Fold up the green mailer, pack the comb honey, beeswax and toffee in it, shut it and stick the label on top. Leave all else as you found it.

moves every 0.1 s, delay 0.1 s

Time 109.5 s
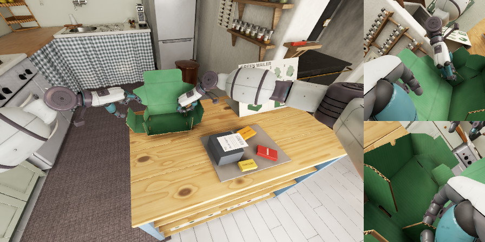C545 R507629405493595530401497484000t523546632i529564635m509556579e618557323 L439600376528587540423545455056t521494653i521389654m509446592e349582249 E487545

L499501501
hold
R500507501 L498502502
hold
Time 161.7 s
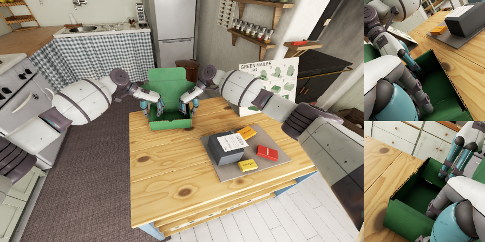C545 R512630398497599485401495486003t522540653i528564653m506563653e605577325 L466624391513599499401513488035t522492653i529438654m506436654e382575294 E487545

L498513500496500503500t500487499i500507498m500507499
L497509500497500500500t501486499i500506498
L496506500498500496500t501485499i500504498
L496506500498500493500t501486500i500504499m501503499
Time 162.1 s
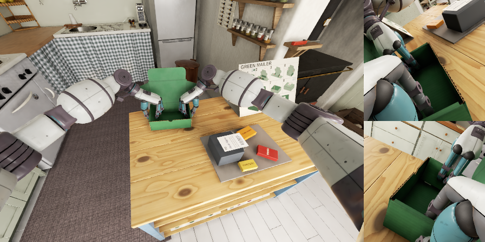C545 R512630398497599485401495486003t522540652i528564653m505563653e605577325 L464627391512599494401511488023t522485653i530443653m506441653e384576296 E487545

Lt500486499i500504498m501503498
L500504500499500497500t501486499i499505498m501503498
Lt501485498
Li499505498m500503499
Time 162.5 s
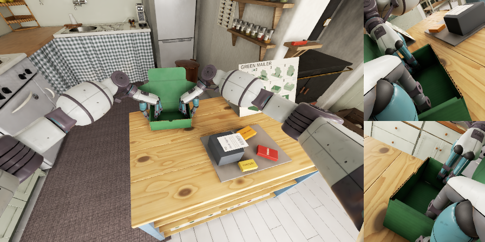C545 R512630398497599485401495486003t522540653i528564653m505563653e605577325 L463628391516598493402515488018t522482653i529445652m507443653e384577295 E487545

L501503500500500498500t501484499i500506498
L498505500498499494500t501483498i500506497m500504498
L494507500497499491500t501482498i500507497
L494509500497500493500t501481498
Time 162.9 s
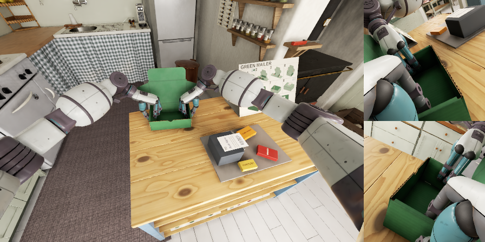C545 R511630398497599485401495486003t522540652i528564654m505563653e605577325 L463628391522597491403521486017t522481653i530445652m506442653e384579294 E487545

L495511500497500497500i499508496m500505497
L496512499
L496512499499500500500t501480496i499511495m501506497
Lt502479496
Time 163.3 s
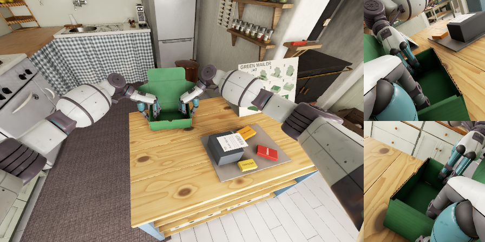C545 R511630398497599485401495486003t521540652i528564654m505563653e605577325 L462628391523597489403522486017t521478653i529442653m505440654e385580295 E487545

L496512500
Lt502478496i499514493
hold
Rt499522492i501485493m501496498 Lt501477496i497515493m500509496
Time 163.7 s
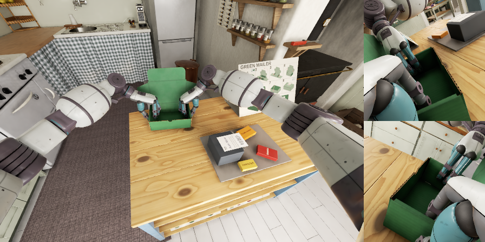C545 R511630398497599485401495486003t521540652i528564654m505563653e605577325 L461628392523597490403522486016t522477653i534442653m507439654e385580295 E487545

Rt499508498i501495498m500499499 L498510499499501502500t501476495i494513494
R499500501t500499500i499500500m500501500 L498509500498502505500e504492506
Ri499500500 L498508502498503507500t501474494i494514493
Rt500499500i499500500m500501500 L498507503498503508500
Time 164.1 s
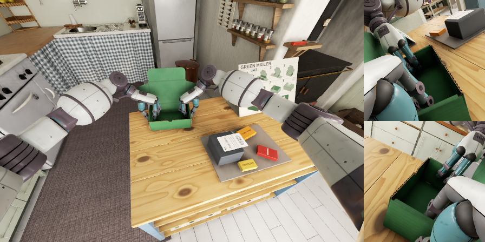C545 R511630398497599485401494485007t522538653i528566654m505565654e605577325 L461629392516598488402515488015t523477653i534443653m506440654e386576297 E487545

R500501501i500500499 L498506503499503508500t501472494i494516493m501509496
R500496501t500497500i499502499m500503500 L498504503499503507500t502471493i499518491
R500480501t500495500i500508499m500508500 L498503502499501505500
R501462501t500497500i501510499m500513499 Lt501468492m501509495
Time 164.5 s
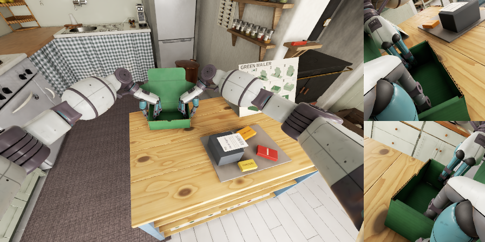C545 R511627397497599485401494485013t522536653i528570654m505569654e605576325 L461629392507599487401506492015t522478653i530443653m506441653e389573300 E487545

R500452499501500501500t500500501i501510500m501510500
R500453495502501503500t500503500i502504501m501504501e514483499
R501461488505501507500t500503500i501500501 L499503500
R502468482508501511500t500503500
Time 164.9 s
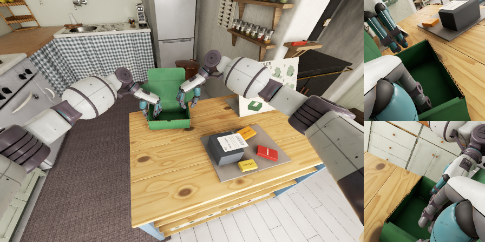C545 R511608395492599490401491486021t522537653i530579654m506578654e612570324 L461629393506599487401505491015t522478653i530443653m508442653e389573300 E487545

R502476477510502513500
R502478477510502513500
R502480477510502513500
R501482480509501513500e531503475
